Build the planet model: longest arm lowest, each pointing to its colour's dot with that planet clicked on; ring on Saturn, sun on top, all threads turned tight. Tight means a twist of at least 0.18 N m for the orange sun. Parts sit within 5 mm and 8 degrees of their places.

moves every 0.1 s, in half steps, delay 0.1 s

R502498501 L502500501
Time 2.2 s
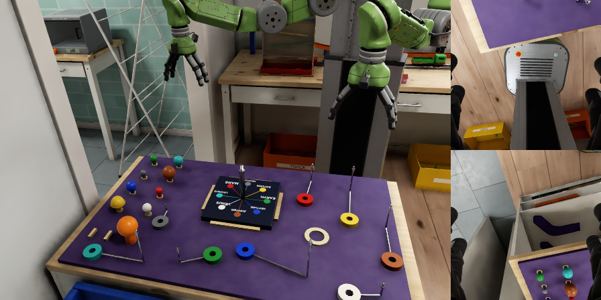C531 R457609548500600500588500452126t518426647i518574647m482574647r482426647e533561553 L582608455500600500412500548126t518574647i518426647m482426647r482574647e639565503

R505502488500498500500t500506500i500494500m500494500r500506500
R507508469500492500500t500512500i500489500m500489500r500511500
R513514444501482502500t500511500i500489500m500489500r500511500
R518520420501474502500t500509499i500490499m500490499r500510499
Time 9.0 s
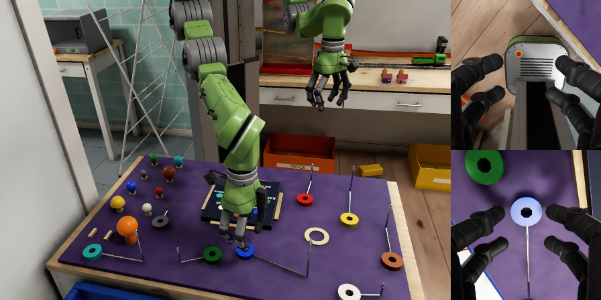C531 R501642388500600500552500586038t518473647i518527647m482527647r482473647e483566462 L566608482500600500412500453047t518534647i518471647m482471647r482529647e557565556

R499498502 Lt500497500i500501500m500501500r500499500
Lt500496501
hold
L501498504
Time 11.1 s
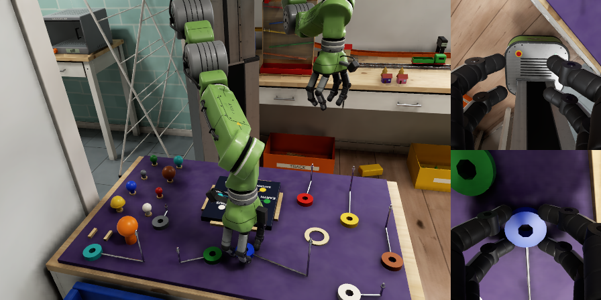C531 R501654388500600500552500585024t519480646i518519646m482520646r482480646e483568459 L566608482500600500412500453038t518527647i518473647m482473647r482527647e557565557

R499468504r500508498
R499444517500506500500m500492498
R500424534500514500500t500505498r500509497
R501418558500522500500t500506498i500491497m500491497r500511496
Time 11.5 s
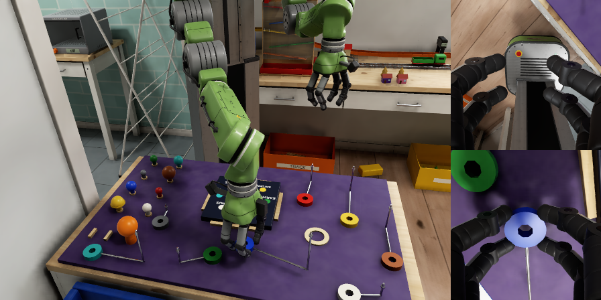C531 R501647389500600500553500585023t519480646i518519646m482519646r482480646e482568463 L566608482500600500412500453038t518527647i518473647m482473647r482527647e557565557

R501420579500530500500t500507498i500490497m500489496r500512496
R502428591502534499500
R501436596502534501500
R502442598502534501500i500490497
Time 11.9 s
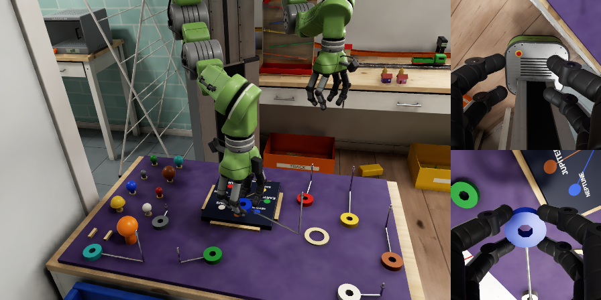C531 R501630404501600499569500572022t519481646i518519645m482519646r482480646e479571479 L566608483500600500412500453038t518527647i518473647m482473647r482527647e557565557

R501446596502530499500
R500456585504524499500
R501470575504518501500
R501490554502510501500e489488541 Le500502500
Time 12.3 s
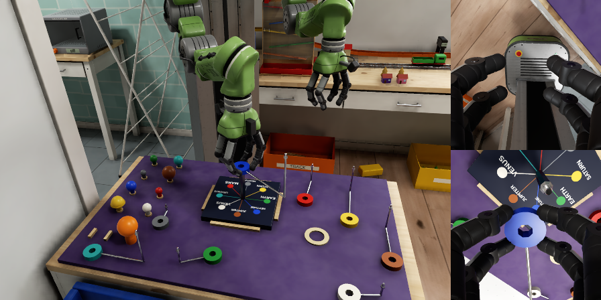C531 R502619424501600499583500555022t519481646i518518646m482519646r482480646e476572496 L566608483500600500412500453038t518527647i518473647m482473647r482527647e557565556

R501504533
R501508516502502499500
hold
hold
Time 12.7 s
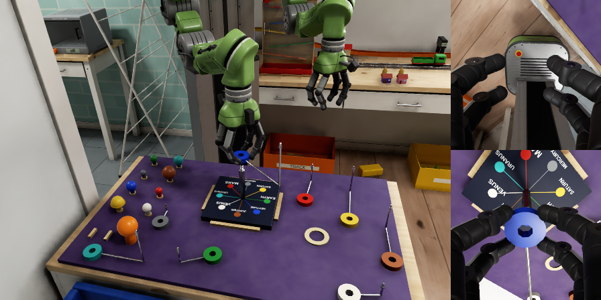C531 R502618432500600499586500551022t519481646i518518646m482519646r482480646e474571502 L566608483500600500412500453038t518527647i518473647m482473647r482527647e557565556

hold
R499516502500504500500
R501536502500508500500
R501538502
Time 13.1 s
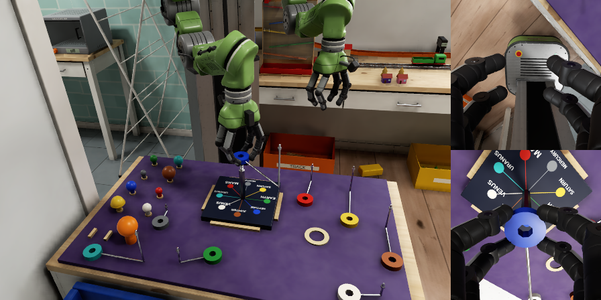C531 R502620432500600500587500550022t519481646i518518646m482519646r482480646e474572502 L566608482500600500412500453038t518527647i518473647m482473647r482527647e557565556

R501534502
R501530502
R499534502
R499554502
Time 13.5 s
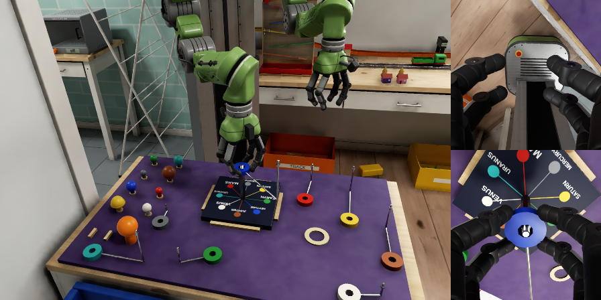C531 R502628432500600500588500548022t519481646i518518646m482519646r482481646e474575503 L566608482500600500412500453038t518527647i518473647m482473647r482527647e557565556

R498572501
R500580500
R501576502
R499546502
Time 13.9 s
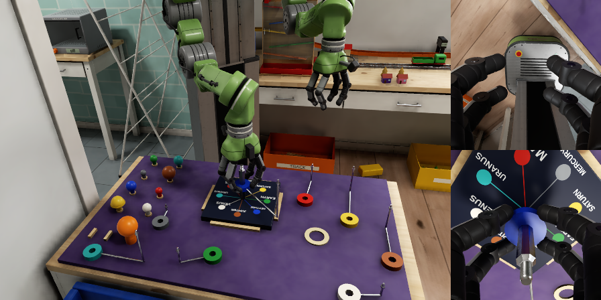C531 R502643432500600501588500548021t519481646i518519646m482519646r482481646e474580503 L566608482500600500412500453038t518527647i518473647m482473647r482527647e557565556

Rt499505498i501492497m501492497r501509497
Rt500502499i500497499m500497499r500503499
Rt500499500i500501500m500501500r500499500
Rt500499500i500501500m500501500r500499500
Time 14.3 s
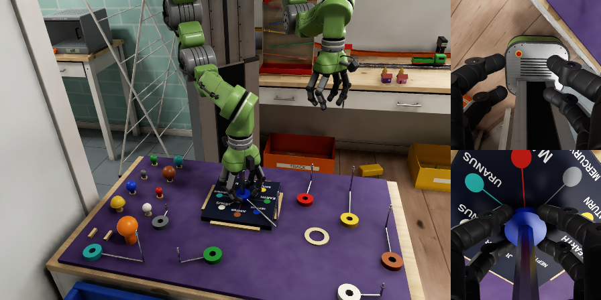C531 R502648432500600500588500548022t519481646i518519646m482519646r482480646e474582503 L566608482500600500412500453038t518527647i518473647m482473647r482527647e557565556

Rt500498500i500502500m500502500r500498500
Rt500498500i500502500m500502500r500498500
Rt500495500i500506500m500505500r500495500
Rt500495500m500505500r500495500
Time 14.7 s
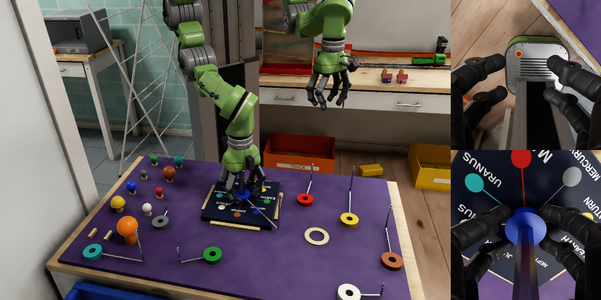C531 R502648432500600500588500548027t519478646i518521646m482522646r482478646e474582503 L566608482500600500412500453038t518527647i518473647m482473647r482527647e557565556

hold
Rt499498501i500502501
Rm500501501
hold
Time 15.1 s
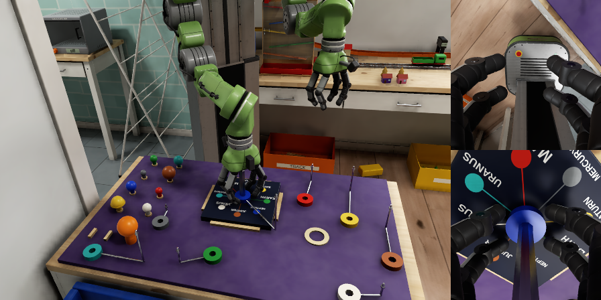C531 R502648432500600500588500548036t519474646i518526646m482526646r482473646e474582503 L566608482500600500412500453038t518527647i518473647m482473647r482527647e557565556

hold
hold
R500476500
R500448500500502500500
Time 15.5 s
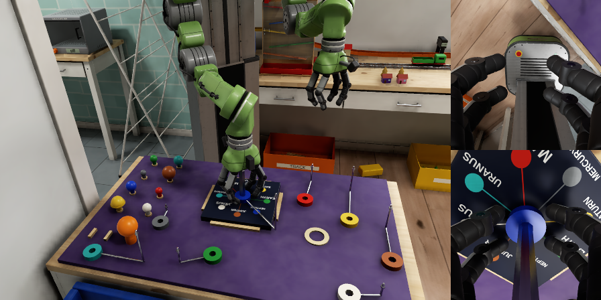C531 R502648432500600500588500548038t518473647i518527647m482527647r482473646e474582503 L566608482500600500412500453038t518527647i518473647m482473647r482527647e557565556

R499420502500516500500
R499402502500532500500
R496388499501546502500
R486386496501558502500
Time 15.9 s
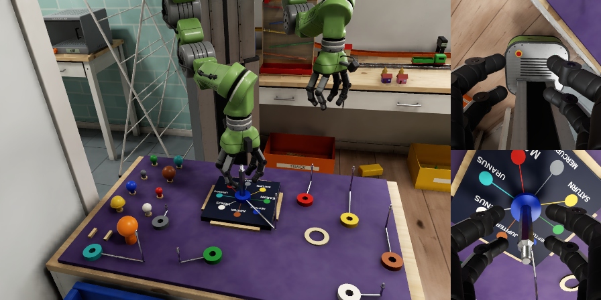C531 R502633432501600500593500537038t518473647i518527647m482527647r482473646e473578504 L566608482500600500412500453038t518527647i518473647m482473647r482527647e557565556

R452422479502568499500
R418466462502574499500
R396498454502576499500e488496472 Le500502500
R392514453500580500500e483502470
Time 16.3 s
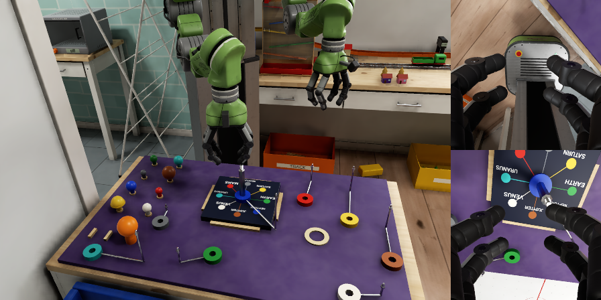C531 R492616427500600500599500489038t518473647i518527647m482527647r482473646e473573499 L566608483500600500412500453038t518527647i518473647m482473647r482527647e557565556

R392520453501582502500
R393520455501584502500
R392518453499584502500
R394520452499584502500
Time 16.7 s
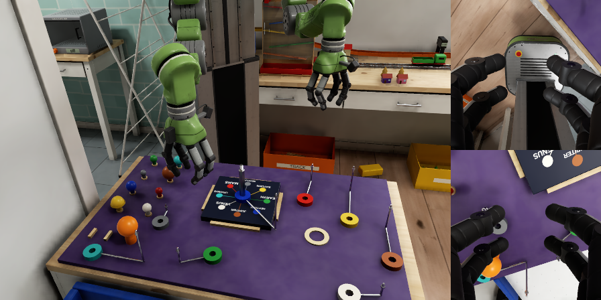C531 R469620417501600501575500434038t518473647i518527647m482527647r482473646e469575491 L566608482500600500412500453038t518527647i518473647m482473647r482527647e557566556

R394520454499584502500
R392520453499582502500
R392520453499578502500
R392520453499572502500
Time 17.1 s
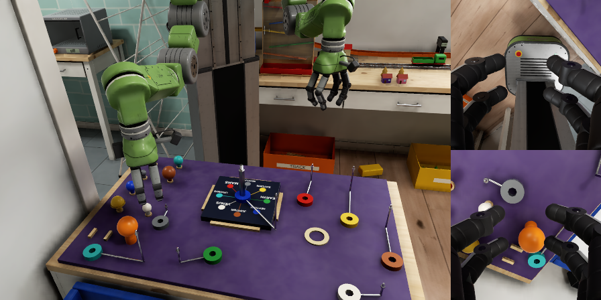C531 R445625406501600501521501402038t518473647i518527647m482527647r482473646e461576480 L566608482500600500412500453038t518527647i518473647m482473647r482527647e557566556

R391520451497566503500
R394522452497560503500
R413538461496550501500
R438552473496536501500
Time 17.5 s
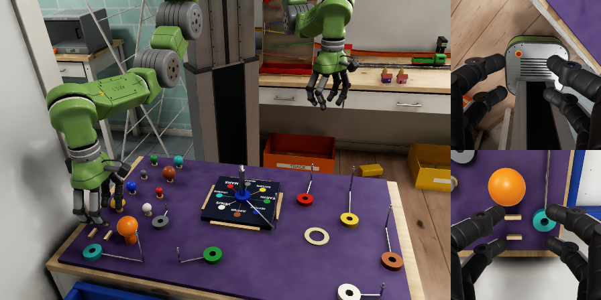C531 R425630396500600501476501403038t518473647i518527647m482527647r482473646e450571466 L566608482500600500412500453038t518527647i518473647m482473647r482527647e557566556

R469550486498520501500
R491536497
R502520501
R502506501497500503500r500500501
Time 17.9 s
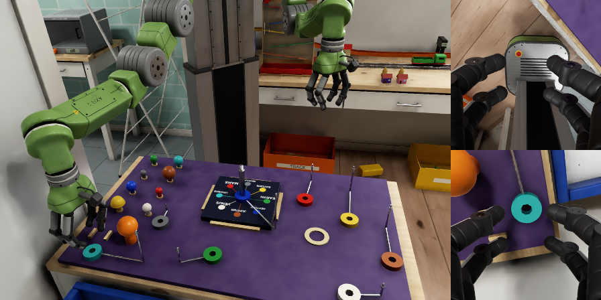C531 R413641391501600501455502411038t518473647i518527647m482527647r482473646e444568461 L566608482500600500412500453038t518527647i518473647m482473647r482527647e557566556

hold
hold
R499522502
R499546502
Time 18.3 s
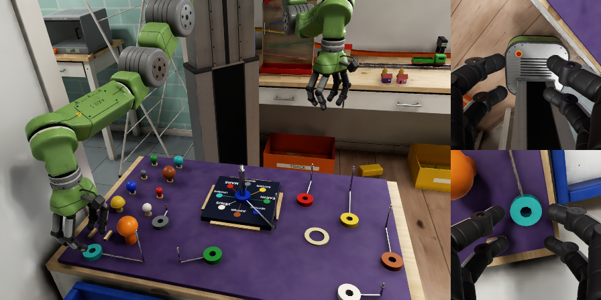C531 R413642391500600500454500411038t518473647i518527647m482527647r482473647e444569461 L566608482500600500412500453038t518527647i518473647m482473647r482527647e557566556

R501550502
R501538502t500504500i500497500m500496500r500504500
R501524504t500509500i500491500m500491500r500509500
R501510504t500503499i500497499m500496499r500504499
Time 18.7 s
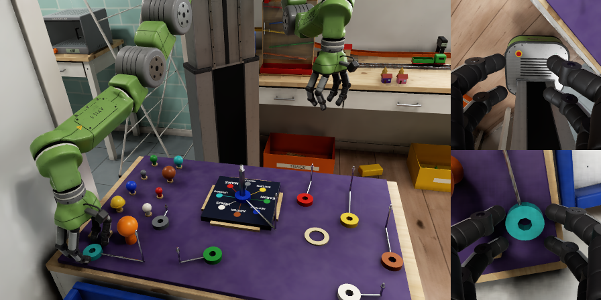C531 R413652391500600500455500411036t518474647i518526647m482526647r482474647e443568459 L566608482500600500412500453038t518527647i518473647m482473647r482527647e557566556

R501502502t500506498i500491497m500491497r500509497
Rt500506498i500491497m500491497r500509497
Rt500504499i500493498m500494498r500506498
Rt500504498i500493498m500494498r500507498
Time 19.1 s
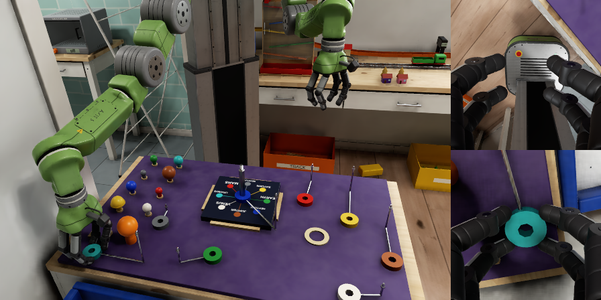C531 R413654391500600500455500411024t518480646i518520646m482519646r482481646e443567459 L566608482500600500412500453038t518527647i518473647m482473647r482527647e557566556

hold
Rt500505498
Rt500505499i500493498m500493498r500507498
Ri500492498
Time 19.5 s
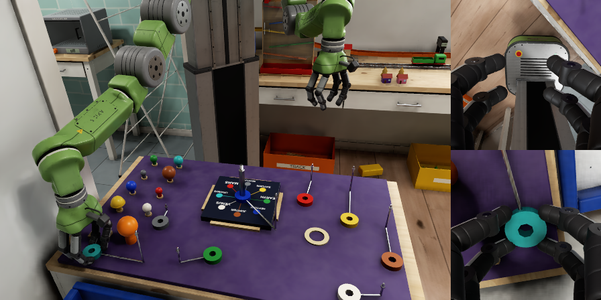C531 R413654391500600500455500411024t518480645i518520646m482519645r482481646e443568459 L566608482500600500412500453038t518527647i518473647m482473647r482527647e557566556

R501496504r500508498
R503496503
R503496503m500492498
Rt500506498i500491497r500508497
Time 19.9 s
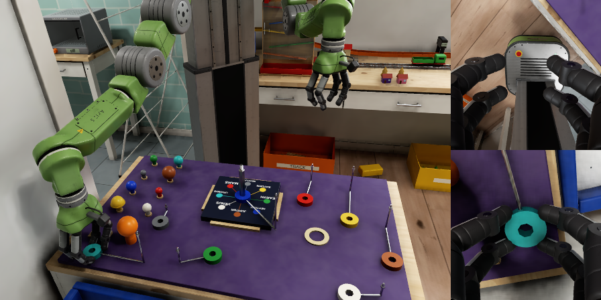C531 R413653391500600500455500411023t518480646i518520646m482519645r482481646e443568459 L566608482500600500412500453038t518527647i518473647m482473647r482527647e557566556

Rr500509497
hold
R501490502i500490497m500491497
R501476504t500506498
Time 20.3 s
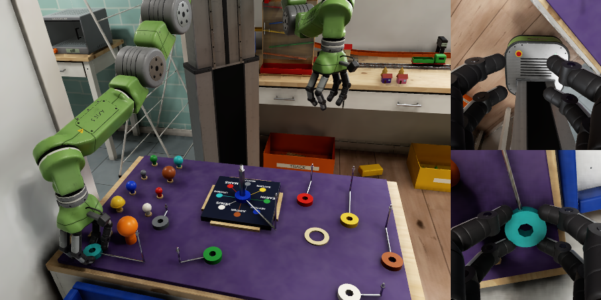C531 R413653391500600500455500411023t519480646i518519646m482519646r482481646e443568459 L566608482500600500412500453038t518527647i518473647m482473647r482527647e557566556

R504452505500488500500r500510497
R509424508500468500500t500507498
R523408514500446500500
R544408522502430499500m500491497
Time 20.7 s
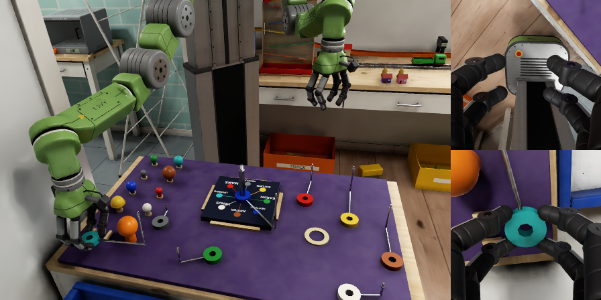C531 R414644392500600499465499407022t519481646i518519646m482518646r482481646e445570462 L566608482500600500412500453038t518527647i518473647m482473647r482527647e557566556

R561422530502422499500
R572442533502418499500
R577464535502416499500
R578480537502416499500
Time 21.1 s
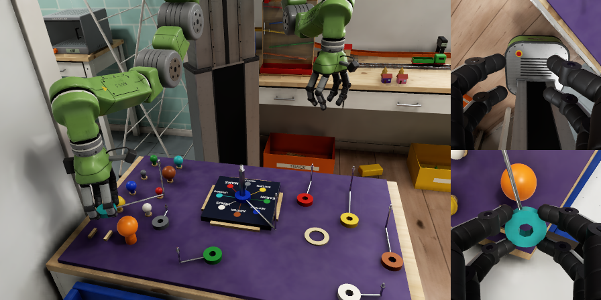C531 R425627397500600499519499402022t519481646i518519646m482518646r482481646e452573470 L566608482500600500412500453038t518527647i518473647m482473647r482527647e557566556

R576488538502416499500
R575492536502416499500
R575492536502418499500
R574492536502418499500
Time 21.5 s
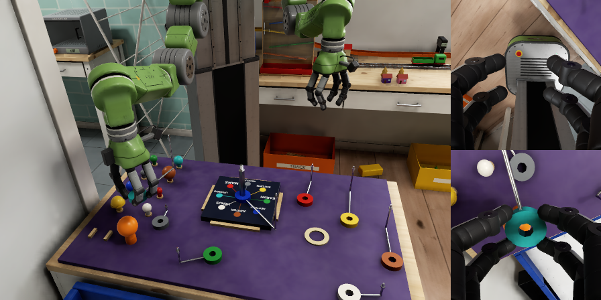C531 R444624405500600499579500438022t519481646i518519646m482518646r482481646e460575479 L566608482500600500412500453038t518527647i518473647m482473647r482527647e557566556

R573492535500418500500
R573492535500418500500
R574490536502418499500
R575492536502418499500
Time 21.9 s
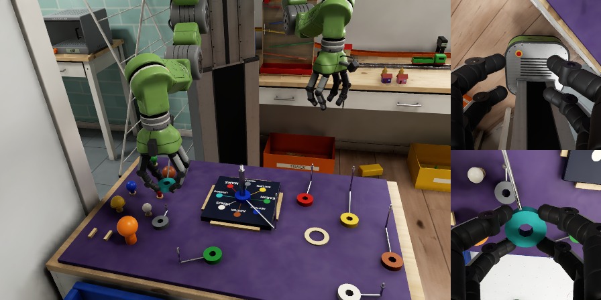C531 R460622413500600499600500495022t519481646i518519646m482518646r482481646e466576487 L566608482500600500412500453038t518527647i518473647m482473647r482527647e557566556

R580492537502418499500
R583490540502418499500
R588488543499418498500
R593490545499420498500
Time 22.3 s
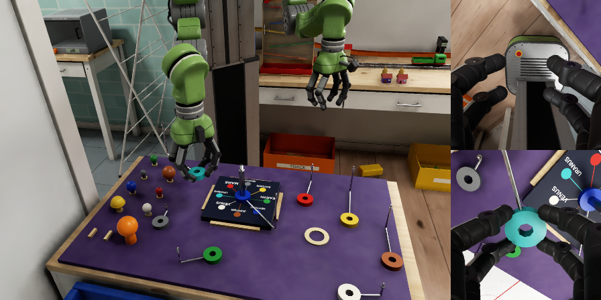C531 R478621421499600500584500554022t519481646i518519646m482518646r482481646e470574495 L566608482500600500412500453038t518527647i518473647m482473647r482527647e557566556

R592490543502428499500
R585490539502444499500
R568492532499464498500t499506498i501489497m501491497r501510497
R547494524499482498500
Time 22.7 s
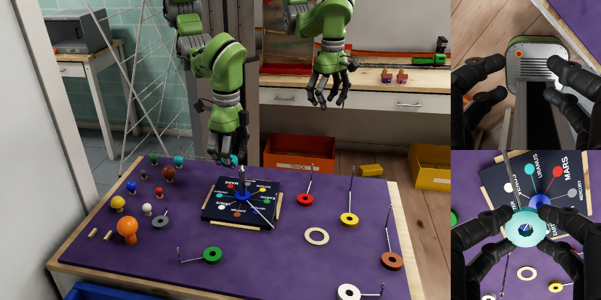C531 R497619430499600500549500587022t519481646i518519646m482518646r482481646e473573500 L566608483500600500412500453038t518527647i518473647m482473647r482527647e557566556

R527496515
R511498507
Re500476500
Re500476500
